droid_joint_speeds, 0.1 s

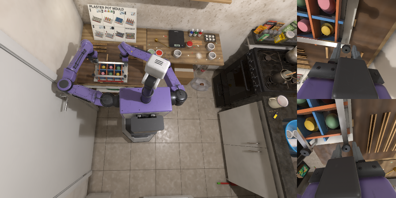R joints 80 -9 105 66 30 125 119, 474 136 98, 0 0 -100, 100 -1 0, 36. L joints 100 75 80 99 -52 -109 -125, 490 408 97, 0 0 -100, 7 100 0, 36. Torso joints 727. Base. Camera -181 78 1193, 26 -11 -96, -7 -99 10

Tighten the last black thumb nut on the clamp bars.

[0.22, 0.02, -0.27, -0.04, 0.49, -0.28, -2.06, 0.61, 0.24, -0.01, -0.28, 0.01, 0.02, 0.08, 2.19, 0.56, 0.000, 0.000, 0.000, 0.00]
